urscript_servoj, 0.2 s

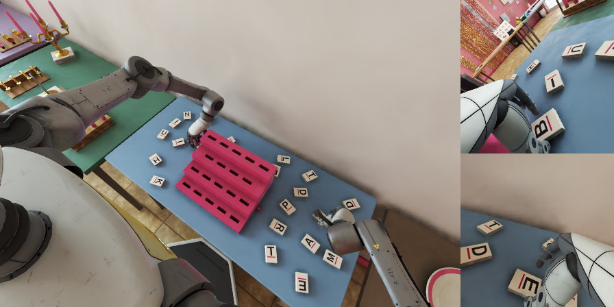R joints 20 66 -46 99 -151 43 -103, 556 -364 37, 9 22 -97, 94 -35 1, 35, tips 13 15 134, 16 86 135, 7 47 80, -11 43 72. L joints 69 36 -114 47 -59 85 -5, 557 292 21, -5 -9 -99, 95 -32 -2, 31, tips 13 -18 134, 17 -84 136, 7 -47 80, -11 -43 71. Torso joints 811. Base. Camera 153 -206 852, 44 33 -83, 58 -81 -2
servoj([0.3575, 1.1449, -0.7950, 1.7357, -2.6288, 0.7452, -1.7922]) # right
rq_move(168) # right
set_thumb([0.013, 0.015, 0.134]) # right
set_index([0.016, 0.086, 0.135]) # right
set_middle([0.007, 0.047, 0.080]) # right
set_ring([-0.011, 0.043, 0.072]) # right
servoj([1.1969, 0.6287, -1.9982, 0.8169, -1.0381, 1.4778, -0.0874]) # left
rq_move(179) # left
set_thumb([0.013, -0.018, 0.134]) # left
set_index([0.017, -0.084, 0.136]) # left
set_middle([0.007, -0.047, 0.080]) # left
set_ring([-0.011, -0.043, 0.071]) # left
set_torso([0.811])
set_base([0.000, 0.000, 0.0000])

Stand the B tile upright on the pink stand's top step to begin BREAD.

set_thumb([0.012, 0.015, 0.134]) # right
servoj([1.1867, 0.6167, -1.9986, 0.7958, -1.0380, 1.4762, -0.0957]) # left
rq_move(180) # left
